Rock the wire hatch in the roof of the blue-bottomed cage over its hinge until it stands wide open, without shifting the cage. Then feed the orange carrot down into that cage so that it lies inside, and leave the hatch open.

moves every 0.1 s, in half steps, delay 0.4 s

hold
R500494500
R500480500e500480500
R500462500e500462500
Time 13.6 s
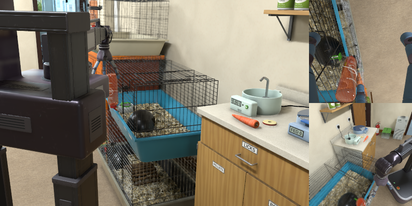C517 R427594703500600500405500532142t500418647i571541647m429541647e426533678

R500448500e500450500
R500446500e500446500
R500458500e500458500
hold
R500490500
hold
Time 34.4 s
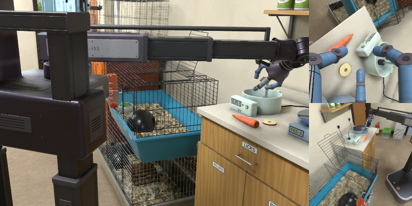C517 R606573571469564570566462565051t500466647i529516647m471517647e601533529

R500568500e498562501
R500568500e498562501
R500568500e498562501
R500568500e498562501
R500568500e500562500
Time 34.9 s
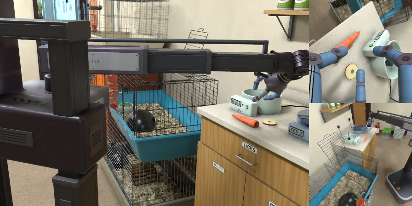C517 R606585571469565569566462565051t500466647i529516647m471517647e600545529

R500564500e500562500
R500556500e502562496
R500544500e501550495
hold
hold
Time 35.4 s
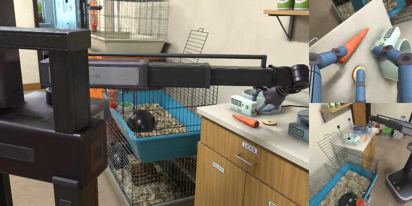C517 R606599571469565569566462565051t500466647i529516647m471517647e600560529

hold
hold
R497506502496500498500
R494512506492498495500
R490522511487498494500
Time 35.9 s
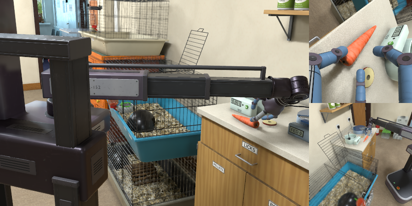C517 R606606571469564570566462565051t500466647i529516647m471517647e601566529

R490530515481498492500
R490534515479498492500
R492534514478500490500
R493530511480500491500
R496522509484500493500
R499514505490500495500
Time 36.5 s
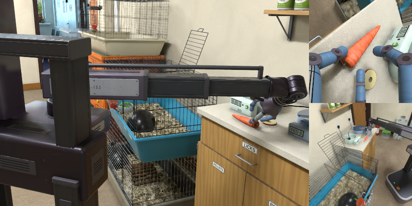C517 R605609572470570565564464568051t500466647i529516647m471517647e598566533

R499508503
hold
Rt500503500i497499500m503498500
Rt500505500i495498500m504497500
Rt500505500m504497500
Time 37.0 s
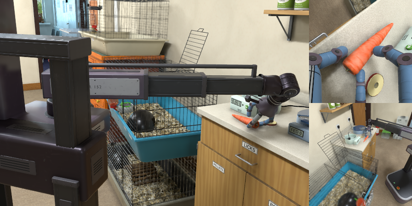C517 R604614574474578557562469572051t500466647i529516647m471517647e595566539

Rt500505500i495497500m505497500
Rt500505500i495497500m505497500
Rt500505500i500499500m505497500
Rt500501499i498499499m501499499
Rt500505498i492495497m507496497
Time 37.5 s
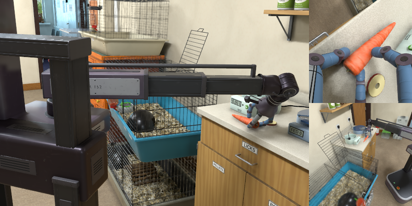C517 R604615574474579556562469572041t500472647i525515647m475514647e595566539

Rt500508497i487492495m511493495
Rt500509497
Ri488493495
Rt500509497i487493495m512493495
Rt500511496i486492494m514492494
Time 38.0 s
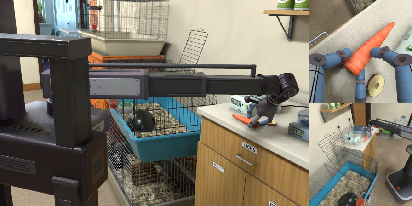C517 R604614574474578556562469572036t500474647i524514647m478513647e595566539

Rt500512495i484492493m515492493
hold
Rm515491493
Ri485492494
R501502502
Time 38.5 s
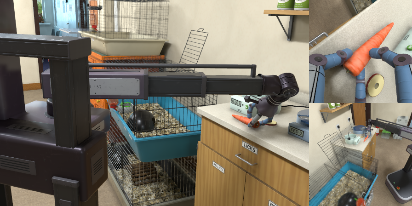C517 R604614574474578557562469572034t500475646i523513646m479513647e595566539

R500496500e499492503
R500482500e499480503
R500466500e499462503
R500448500i487494495m514489493e501450502
R500432500t500507497i493498498m510492495e503442498
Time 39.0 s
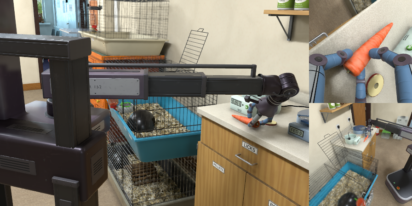C517 R604614574474578557562468572033t500476646i522512646m479513647e595566538

R500428500i495500499m510491495e504440495
R500428500i498501500e502438496
R500428500m510490495e503438498
R500430500t500508497i498499499m510489494e502438499
R500430500t500509497i497498499e502438499
